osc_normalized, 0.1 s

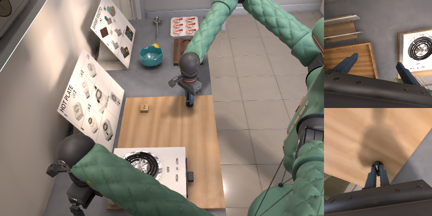R 613 -13 47, 0 0 -100, 88 -48 0, 11. L 608 705 287, 0 0 -100, 0 -100 0, 110. Camera 210 1043 1053, 34 -65 -68, -91 -40 -7

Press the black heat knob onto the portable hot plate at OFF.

[-0.015, 0.045, 0.036, 0.000, 0.000, 0.000, 1.00, -0.002, 0.000, 0.001, 0.000, 0.000, 0.000, -1.00]
